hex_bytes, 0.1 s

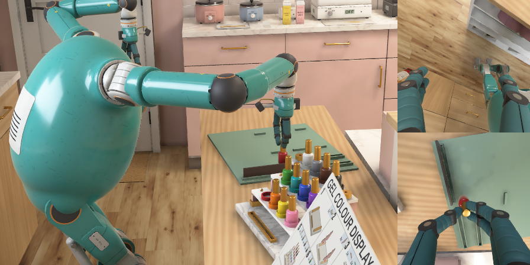R 225 650 1672, 0 100 6, -11 -6 99, 5, tips 0 -10 145, 12 11 146, -12 13 146. L -272 532 2223, 0 100 0, 42 0 -91, 126, tips 0 75 145, 12 -74 147, -12 -74 147. Base. Camera 750, -1 34 94, 100 4 0

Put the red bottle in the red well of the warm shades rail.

8BC74874D800800800FFF8008008008008008008007E87FC800800800800800800000800800800800800800800800800800800800
